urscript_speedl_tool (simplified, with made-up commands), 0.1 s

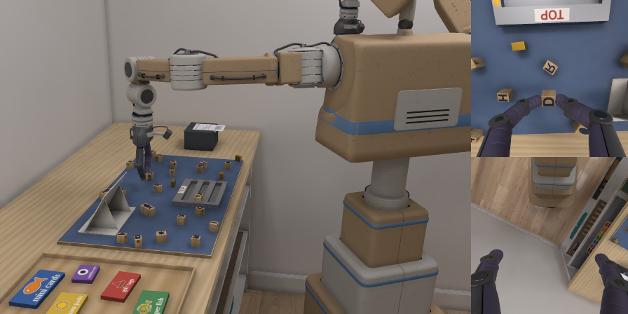R 367 277 1664, 0 100 0, -95 0 -30, 126, tips 0 -74 146, 0 74 147. L -257 561 1371, 0 100 -1, -13 -1 -99, 15, tips 0 15 145, 0 -17 146. Base. Camera 629, 1 35 94, 100 -2 0

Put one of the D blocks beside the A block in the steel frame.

right: speedl(in_tool([0.000, 0.000, 0.000, 0.00, 0.00, 0.00]), a=5)
right: rq_move(0)
right: set_thumb([0.000, 0.000, 0.000])
right: set_index([0.000, 0.000, 0.000])
left: speedl(in_tool([0.213, -0.004, -0.011, -0.05, -0.04, 1.81]), a=5)
left: rq_move(255)
left: set_thumb([0.000, 0.000, 0.000])
left: set_index([0.000, 0.000, 0.000])
set_base([0.000, 0.000, 0.00])
